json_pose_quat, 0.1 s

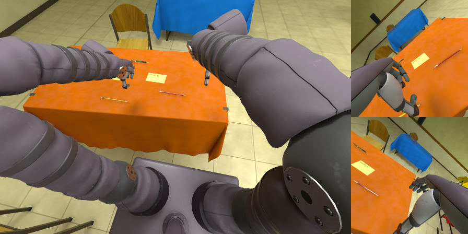R 533 -27 275, 0 0 -100, 100 0 0, 114, tips 15 -24 137, 21 109 141, 4 109 141, -13 110 136, -28 111 118. L 505 333 169, -1 1 -100, -100 0 1, 21, tips 15 -14 125, 16 -64 121, 7 -35 79, -9 -32 69, -22 -32 62. Camera 38 14 696, 51 10 -86, 19 -98 0
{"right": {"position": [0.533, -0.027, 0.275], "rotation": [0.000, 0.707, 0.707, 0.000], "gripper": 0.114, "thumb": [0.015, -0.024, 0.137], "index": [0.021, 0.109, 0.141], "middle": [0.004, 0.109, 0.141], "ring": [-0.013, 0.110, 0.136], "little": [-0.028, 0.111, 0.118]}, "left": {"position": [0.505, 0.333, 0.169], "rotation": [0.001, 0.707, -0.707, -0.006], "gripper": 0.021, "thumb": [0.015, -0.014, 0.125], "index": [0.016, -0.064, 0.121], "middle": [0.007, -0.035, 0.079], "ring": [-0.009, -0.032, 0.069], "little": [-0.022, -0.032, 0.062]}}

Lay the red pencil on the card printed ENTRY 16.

{"left": {"position": [0.530, 0.288, 0.148], "rotation": [0.000, 0.707, -0.707, -0.001], "gripper": 0.009, "thumb": [0.016, -0.027, 0.119], "index": [0.017, -0.057, 0.119], "middle": [0.007, -0.035, 0.077], "ring": [-0.009, -0.032, 0.067], "little": [-0.022, -0.032, 0.060]}}
